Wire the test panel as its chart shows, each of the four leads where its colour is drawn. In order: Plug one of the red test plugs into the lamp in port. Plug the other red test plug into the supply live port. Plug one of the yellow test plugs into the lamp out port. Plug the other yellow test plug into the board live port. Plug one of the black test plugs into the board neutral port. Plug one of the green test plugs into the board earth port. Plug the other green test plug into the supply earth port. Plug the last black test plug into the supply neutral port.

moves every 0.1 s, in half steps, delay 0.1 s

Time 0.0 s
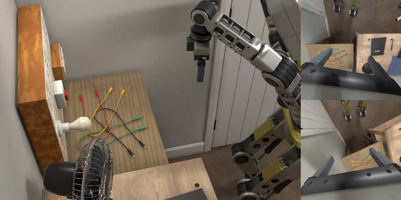C545 R552725581500600500498500400110e608701614 L537727508500600500498500400110e594707480

hold
B500500503
B500500511
B500500522
L500500497 B500500534
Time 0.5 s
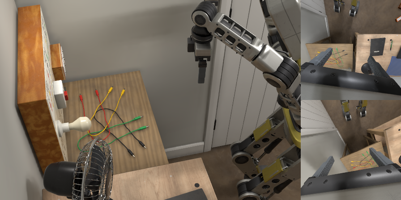C545 R551725579500600500500500400110e607701614 L537727506500600500500500400110e595707480

R500500497 B500500544
B500500553
B500500561
R499500498 L502500499 B500500568
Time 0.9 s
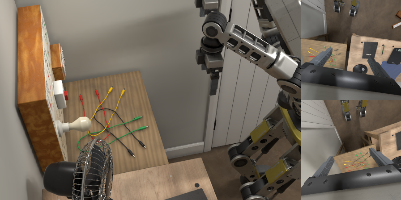C545 R548725565500600500514500401110e599701608 L544727491500600500514500401110e604707474

B500500573
B500500576
B500500577
B500500578
